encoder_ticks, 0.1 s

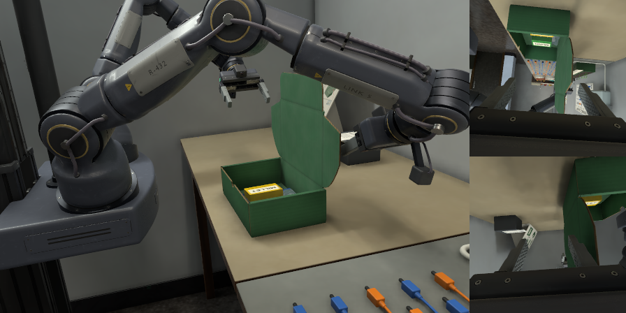R joints 17 57 -26 49 54 102 53, 576 -300 965, 0 87 -50, -100 0 0, 65. L joints 1 29 -7 101 48 66 56, 461 85 1023, 0 -86 -50, 100 0 0, 100. Torso joints 508. Base. Camera 179 -904 1173, 22 93 -29, 97 -25 -8
2244,2694,1754,2610,2660,3209,2651,65,2063,2374,1971,3197,2591,2802,2688,100,508,0,0,2048

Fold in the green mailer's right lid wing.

2244,2694,1754,2610,2660,3210,2651,65,2034,2441,1983,3092,2596,2806,2744,100,508,0,0,2048
